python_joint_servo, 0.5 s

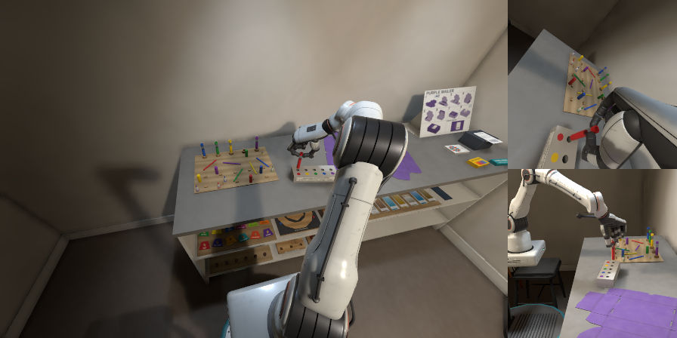R joints 37 31 81 20 81 -140, 645 -253 941, 17 -6 -98, 51 86 4, 2, tips 25 48 155, 26 79 157, 9 64 89, -14 60 79, -31 60 72. Torso joints 448. Base. Camera 22 135 1519, 70 -17 -69, -24 -97 0
arm.servo_j([0.637, 0.548, 1.421, 0.354, 1.422, -2.438])
arm.gripper.move(0.002)
arm.move_thumb(0.025, 0.048, 0.155)
arm.move_index(0.026, 0.079, 0.157)
arm.move_middle(0.009, 0.064, 0.089)
arm.move_ring(-0.014, 0.060, 0.079)
arm.move_little(-0.031, 0.060, 0.072)
torso.move(0.448)
base.move(0.000, 0.000, 0.000)

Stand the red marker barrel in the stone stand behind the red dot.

arm.servo_j([0.636, 0.568, 1.429, 0.360, 1.398, -2.454])
arm.gripper.move(0.000)
arm.move_thumb(0.025, 0.054, 0.153)
arm.move_index(0.027, 0.072, 0.154)
arm.move_ring(-0.014, 0.061, 0.079)
